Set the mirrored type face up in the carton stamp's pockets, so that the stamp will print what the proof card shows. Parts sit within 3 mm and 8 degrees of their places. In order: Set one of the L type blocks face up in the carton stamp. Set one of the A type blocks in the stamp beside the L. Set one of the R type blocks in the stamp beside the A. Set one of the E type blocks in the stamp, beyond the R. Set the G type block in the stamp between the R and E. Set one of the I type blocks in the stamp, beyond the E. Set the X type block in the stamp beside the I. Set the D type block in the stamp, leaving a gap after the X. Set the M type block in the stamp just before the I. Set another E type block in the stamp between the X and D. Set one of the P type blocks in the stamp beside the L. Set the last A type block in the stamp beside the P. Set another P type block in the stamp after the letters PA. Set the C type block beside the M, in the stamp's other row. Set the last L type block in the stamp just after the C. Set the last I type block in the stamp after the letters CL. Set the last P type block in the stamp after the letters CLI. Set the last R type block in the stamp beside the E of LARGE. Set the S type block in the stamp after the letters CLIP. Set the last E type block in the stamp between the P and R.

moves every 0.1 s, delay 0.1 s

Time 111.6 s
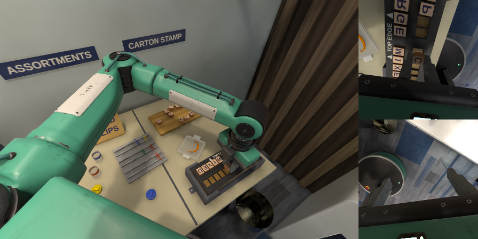C545 R651565252499600500593500463110e631506161 L541617316500600499552500415021e458556357 E522545

L499510499
L498510499
L499510500
L499510500
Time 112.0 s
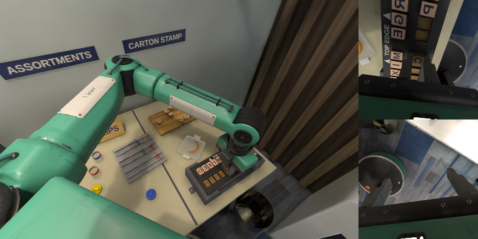C545 R651565252500600500593500463110e631506161 L541621316500600500553500415021e459558357 E522545

L499508500
hold
hold
hold
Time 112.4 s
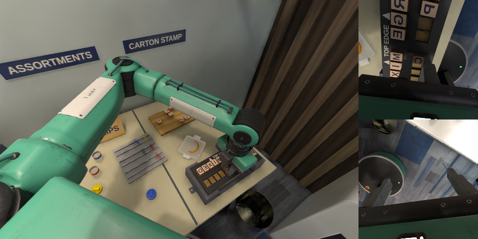C545 R652565252500600500593500463110e631506162 L541621316500600500553500415021e459558358 E522545

L499504499
L499500499500500499512
hold
L499499499
L499498499500500500500
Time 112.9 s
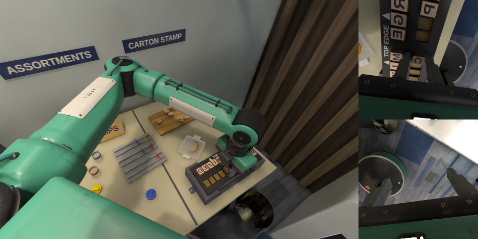C545 R651565252499600500593500463110e631506161 L541622316500600500553500415033e458558357 E522545

L499497500
L499489500
L498480502
L494475511
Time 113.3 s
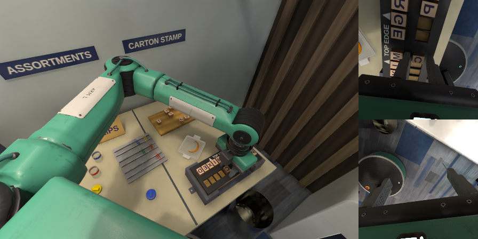C545 R651565252499600500593500463110e631506161 L541618316500600500553500415033e458556357 E522545

L488476524500501500497
L481482540500502500500e466488503
L475489552500503500500e458492502
L472494558500503500500
